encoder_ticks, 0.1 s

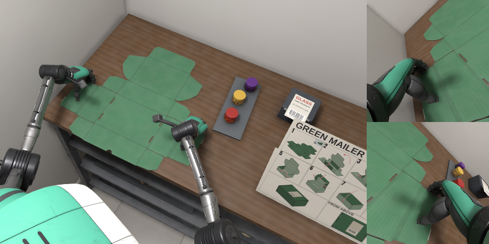R joints 57 3 -54 64 17 -73 46, 615 27 18, -6 0 -100, 100 2 -6, 86, tips 15 -2 125, 21 96 125, 4 100 125, -12 96 122, -28 97 106. L joints 43 32 3 58 35 -66 -19, 614 476 17, -4 -1 -100, -100 -2 4, 85, tips 15 2 124, 21 -96 125, 4 -100 125, -12 -97 122, -28 -97 106. Torso joints 270. Base. Camera 38 -180 1124, 48 19 -85, 45 -89 5
2698,2077,1434,2775,2243,1218,2575,86,15,-2,125,21,96,125,4,100,125,-12,96,122,-28,97,106,2532,2408,2081,2704,2441,1292,1834,85,15,2,124,21,-96,125,4,-100,125,-12,-97,122,-28,-97,106,270,0,0,2048

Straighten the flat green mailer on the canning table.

2661,2105,1430,2863,2234,1172,2600,82,15,-2,124,21,96,126,4,94,125,-12,96,122,-28,97,106,2460,2424,2106,2790,2458,1262,1851,83,15,3,124,21,-95,126,4,-95,126,-12,-96,122,-28,-97,106,270,0,0,2048
